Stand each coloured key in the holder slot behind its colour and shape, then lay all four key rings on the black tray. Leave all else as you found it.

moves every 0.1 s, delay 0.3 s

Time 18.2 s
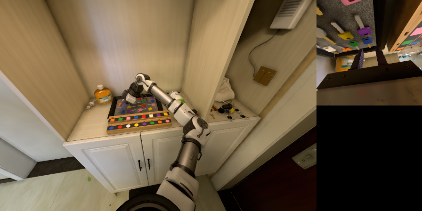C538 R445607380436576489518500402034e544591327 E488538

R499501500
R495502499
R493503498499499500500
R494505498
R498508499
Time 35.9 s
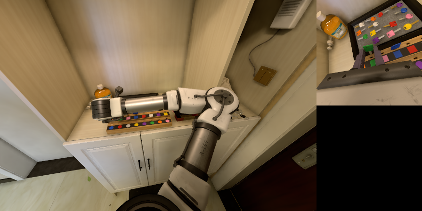C538 R452594363488560579599510507026e549553320 E488538

R499500498503497498500
R500500499501499499500
R500500500
hold
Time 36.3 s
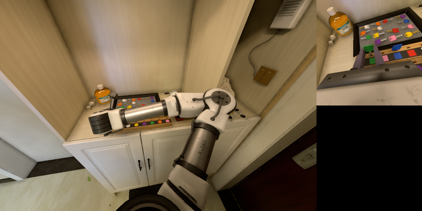C538 R450594361485551585599501517026e549553319 E488538

hold
R500502501499500499500
R499504501498501498500
R499505501
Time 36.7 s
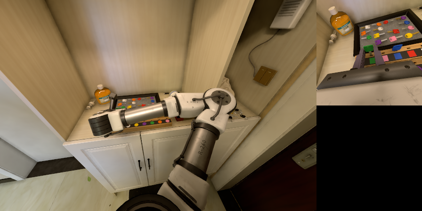C538 R450594361485551585599501517026e548553319 E488538

R499505500499500499500
R500504500
R500504500
R500507500
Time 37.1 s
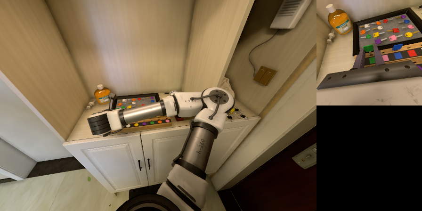C538 R450596361487553584599499516026e547553320 E488538

R500509500
R500510500
R500509500
R500508500
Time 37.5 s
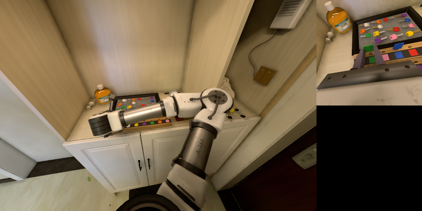C538 R450598361487553584599499516026e547554321 E488538

R500505500
hold
hold
R500502500499500500510
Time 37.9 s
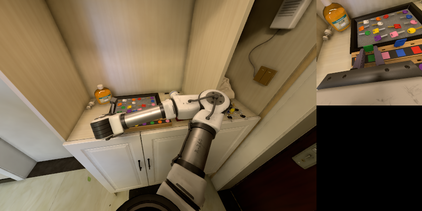C538 R450601361487553584599499516026e547556322 E488538

R500502500499500500508
hold
hold
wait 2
R500497500499500500500
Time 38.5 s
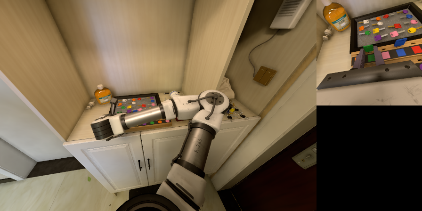C538 R450602361487553584599499516033e547556322 E488538

R500494500497500500500
R500490501493501499500
R500486501488501498500
R500482502484500497500
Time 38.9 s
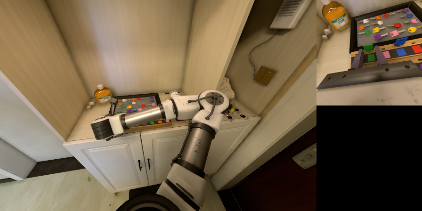C538 R450601361487554583599499517034e547556321 E488538

R500480504482500497500
R500480505484497495500
R501484505487492492500
R503489506490488489500
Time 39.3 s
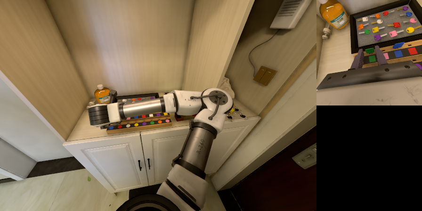C538 R450595362489568572599499516034e547552320 E488538

R505492507492487488500
R506495508493487488500e495509507
R507499508492487488500e495513509
R508502509491487488500e494508507
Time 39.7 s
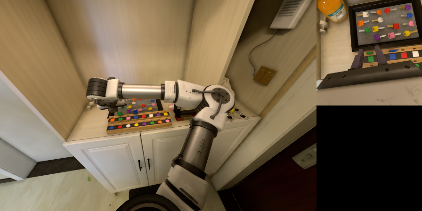C538 R451589364491581558595491528034e546550320 E488538

R509502509492487488500
R509504509492487488500
R509506509492487488500
R510507510492487488500
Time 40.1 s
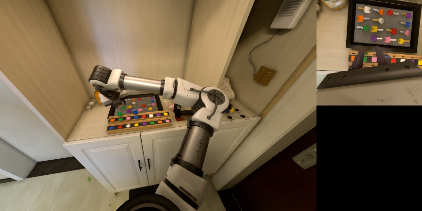C538 R454589368495588546586480547034e544553323 E488538

R511507509492486488500
R511508509492486488500
R511509509492487488500e491493502
R511509509492487488500
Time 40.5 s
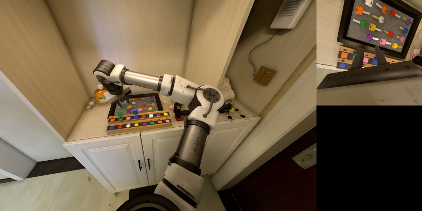C538 R458591371503593536571473565034e541553324 E488538

R511509510492487488500
R510509510492487488500
R511510510492487488500
R511510509493487488500
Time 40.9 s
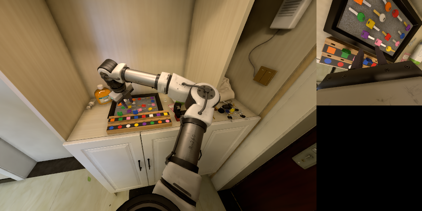C538 R462595375513596526551471581034e537551326 E488538

R511510508493487488500
R510509508492487488500
R509509508492487488500
R509509508492487488500
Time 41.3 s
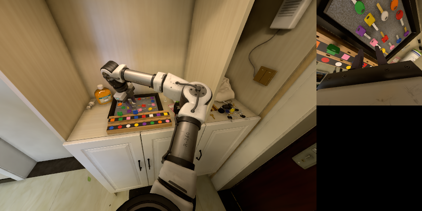C538 R467599379526595519530473591034e532551328 E488538

R509509508492487488500
R509508507492486488500
R508508506492486488500
R507506506492487489500
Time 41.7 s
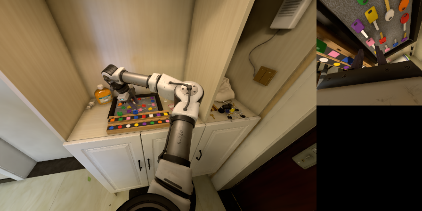C538 R471603382538591514509481598034e527552330 E488538

R505505505493488489500
R504504503494490491500
R503503502495493493500
R502501501497495496500
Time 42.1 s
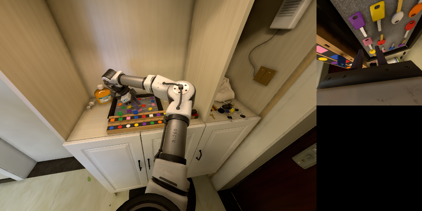C538 R474606385552585513485494599034e522552332 E488538

R501501501499498498500
R500500500
hold
hold
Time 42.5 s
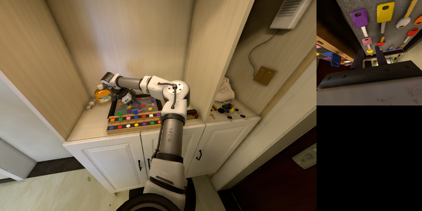C538 R475607386556582513477500597034e520552332 E488538

hold
R499505499500501500500
R499510499501502500500e498499500
R499513499e496497500
R500510500e497495499
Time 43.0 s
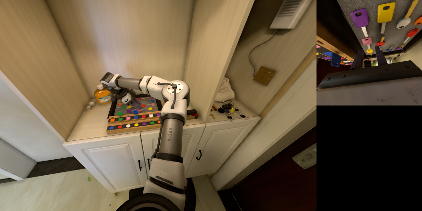C538 R474608386557581512479500598034e519553332 E488538

R500507500
R500504500
hold
R500501500
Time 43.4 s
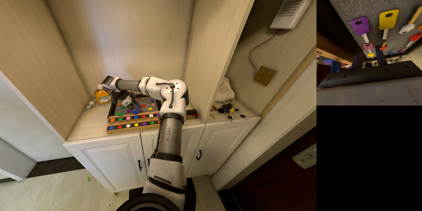C538 R474611386557581513479499598034e518551332 E488538

R500500500500500500466
R500500500
hold
hold
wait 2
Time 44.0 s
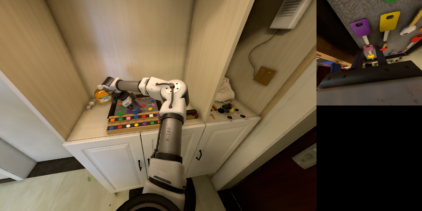C538 R474612385557581513479499598034e518552332 E488538

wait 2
R500498500
R500495500
R500493500501502502500
R500493499503504505500
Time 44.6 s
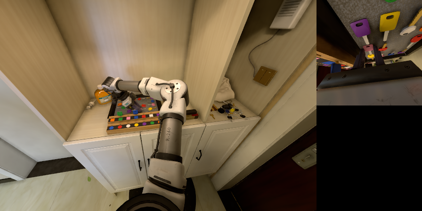C538 R474612385557581513479499598026e518552332 E488538

R499493498506507508500
R498493497507508510500
R496493496508510512500
R495493495509510513500
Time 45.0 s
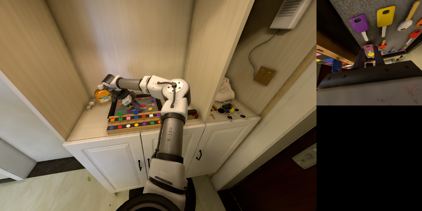C538 R474609385552584513485494599026e521550331 E488538

R494493495509511514500
R494493494509511514500
R494493493509511514500
R494493492509510513500
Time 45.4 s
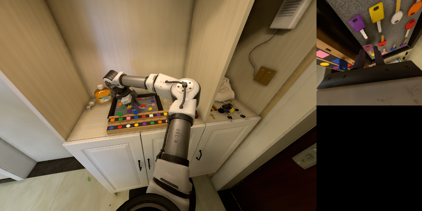C538 R472606383537591518504479598026e528549328 E488538

R493493492509510513500
R493493492509510514500
R492494492509511514500e520510494
R493494492509511514500e520518497
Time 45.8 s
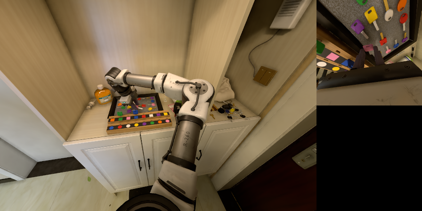C538 R470603380524594525521470593026e536548324 E488538

R493494492509511513500e518516496
R494494493510510513500
R493494492510510513500
R493494492509510514500
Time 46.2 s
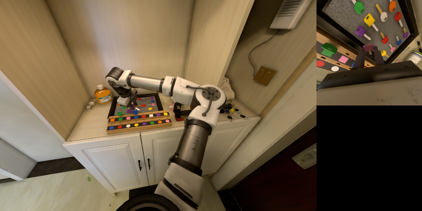C538 R467601377510593535541464584026e544553322 E488538

R494494492509510514500
R494494492509511514500
R495494492509511513500
R495495492509510513500
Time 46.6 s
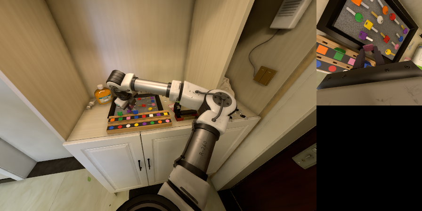C538 R464598374499589546560463572026e551555319 E488538

R496496492509510513500
R497496491509510514500
R497497491509511514500
R498497491509511513500
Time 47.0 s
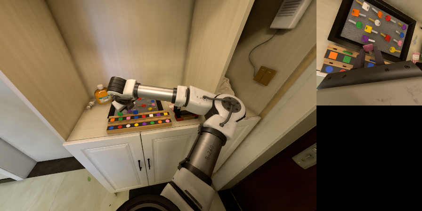C538 R462596370490581558576468557026e556557316 E488538

R498498492510510513500
R499498492510510513500
R499499492509511514500e504504498
R500499493509511513500e502502499
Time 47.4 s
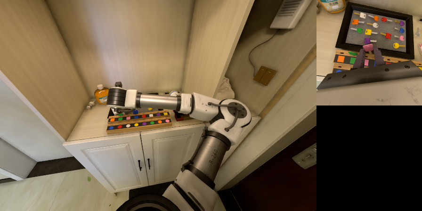C538 R461594367485570570589478540026e559560314 E488538

R500500494509510512500e500506502
R500501495508509512500e499512504
R499501497506507509500e498509505
R499501498505505506500
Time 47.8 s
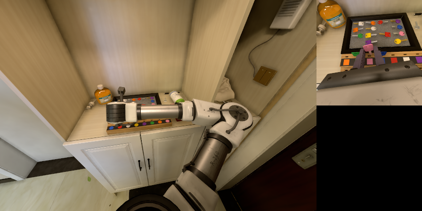C538 R461594364485557581597491524026e560563314 E488538

R500501499503503503500
hold
R500500500
hold
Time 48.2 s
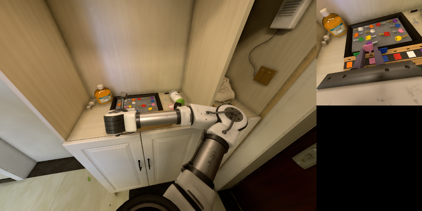C538 R461594363486549586599499516026e560566315 E488538

hold
R500502501499500500500
R500505501
R500506501499500501500
R500504500
R500504500
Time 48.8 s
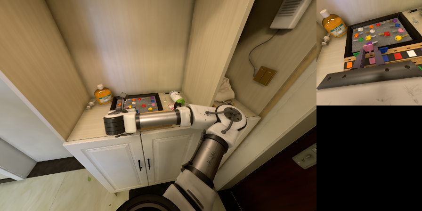C538 R461595363486550586599500516026e559567315 E488538

R500505500
R500507500
R500508500
R500509499
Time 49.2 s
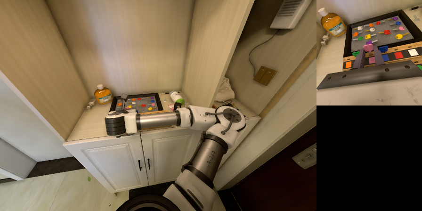C538 R461597363486550585599501516026e560568315 E488538

R500510499
R500508500
R500505500
R500502500
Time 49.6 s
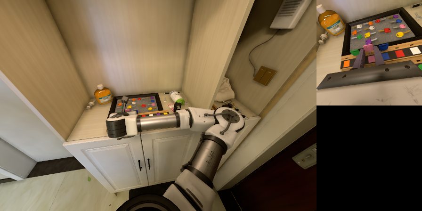C538 R461600363486550585599501516026e560570316 E488538

hold
hold
R500500500500500500510
R500500500500500500508
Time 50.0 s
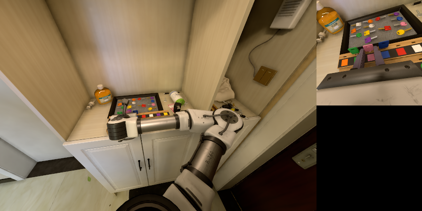C538 R461602363486550585599501516026e560571316 E488538

hold
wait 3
R500498500498500499500
R500495500496500499500
R500491501493500499500
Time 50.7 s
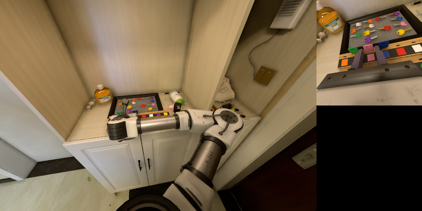C538 R461602363486550585599501516034e560571316 E488538

R500486501489500498500
R500482503485500497500e494483501
R499479504482500497500e492480502
R499481505482503500500
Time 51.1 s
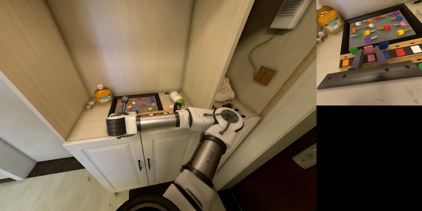C538 R461600363487556581599500516034e559568316 E488538

R500484506484507505500
R502489507487511509500
R504492509488513510500
R504496510488513510500
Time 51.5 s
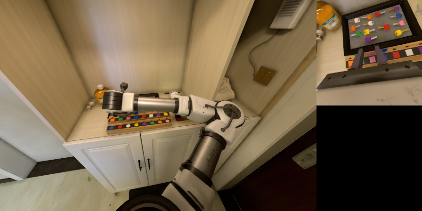C538 R460592365489575566599502513034e555562318 E488538

R504498511488513510500
R505501512488513509500
R506502512488513509500
R506504512488513510500
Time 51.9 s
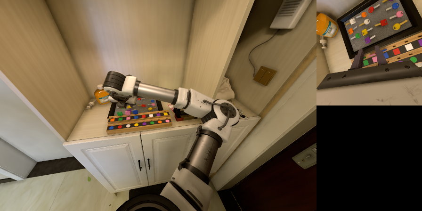C538 R462589368489584553598517494034e554564319 E488538

R507505513488513510500
R507506513488513510500
R507507513487513509500
R507508513487513509500
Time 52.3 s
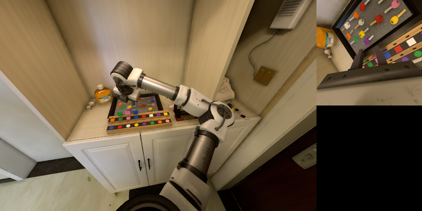C538 R464590373485590540592527472034e553568321 E488538

R507509514488513510500
R507509514488513510500
R507509513488513510500
R507509513488513509500
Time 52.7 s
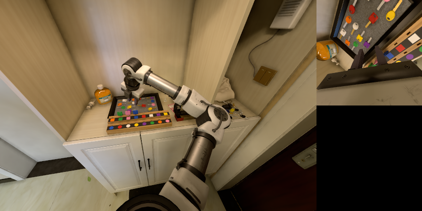C538 R467594379478594525579532448034e552573322 E488538

R507510513488513509500
R507510513488513510500
R507510513488513510500
R507509512488513510500
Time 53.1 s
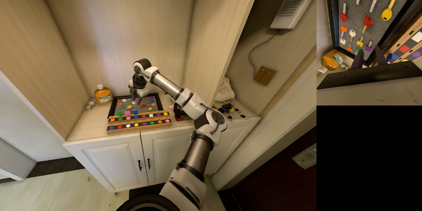C538 R470597385469594513563531429034e552578323 E488538

R507509512488513509500
R507509511488513509500
R506508511488513510500
R505508510488513510500
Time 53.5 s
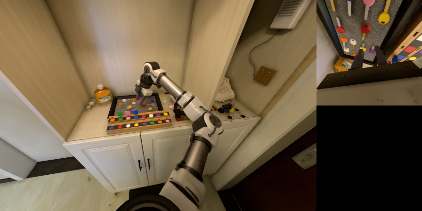C538 R473601389459591505547526415034e552583323 E488538

R505507509488513510500
R504506508488512509500
R504505507489512509500
R503504505491510508500
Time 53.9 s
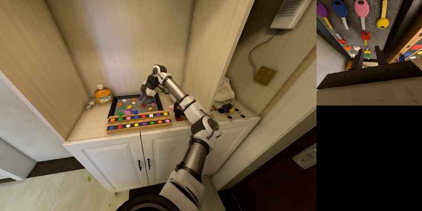C538 R475604394447585498527515405034e551588323 E488538

R503503503493508506500
R501502502496505503500
R500501501498502501500
hold
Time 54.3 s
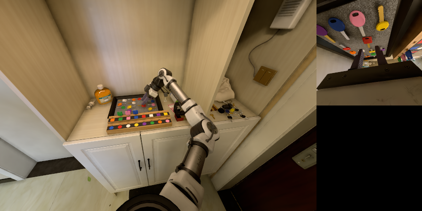C538 R477606396437577495511503401034e552592323 E488538

hold
R499505499
R499510499
R500512500
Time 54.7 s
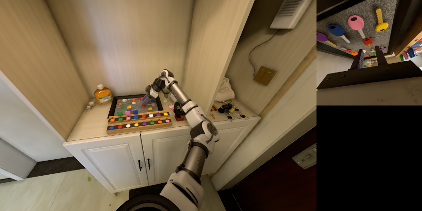C538 R477607397435576495508500400034e552593323 E488538

R500510500e499509499
R500507500
R500505500
hold
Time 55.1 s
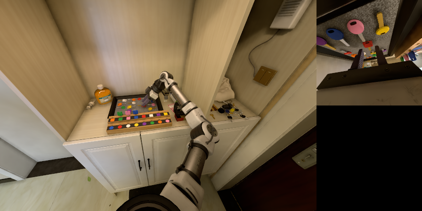C538 R477610396435576495508500400034e552595322 E488538

hold
R500500500500500500466
hold
hold
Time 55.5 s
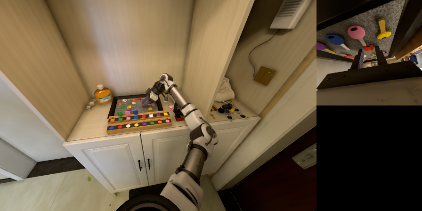C538 R477612396435576495508500400034e551597322 E488538

hold
hold
hold
hold
hold
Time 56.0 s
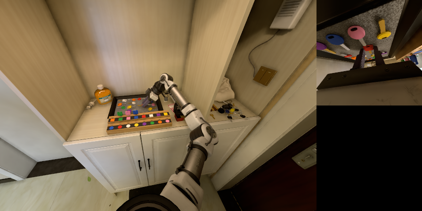C538 R477612396435576495508500400026e552597322 E488538

R500498500
R500495500501500500500
R500493500503498499500
R500493499505496496500
R500493498507493494500
R500493497510492492500
R501493495512490491500
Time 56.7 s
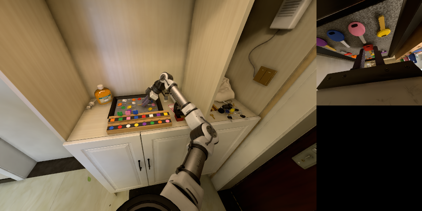C538 R477610396437578496511503401026e552595322 E488538

R501493493513489490500
R502492492513489490500
R502493492513489490500
R502493491512489490500
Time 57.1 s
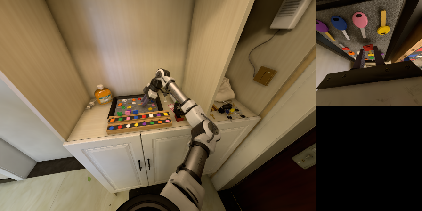C538 R477607394447585501525517405026e553590322 E488538

R501493490512489490500
R502493489513489490500
R503493489513489490500
R502494489513489490500
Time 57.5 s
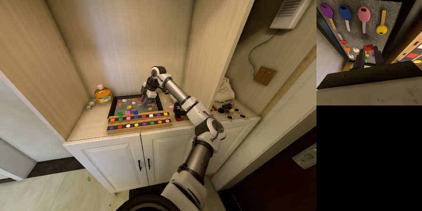C538 R477604391459591510543529414026e555585320 E488538

R502494489513489490500
R502494488513489490500
R502493488513489490500
R502494488513490490500
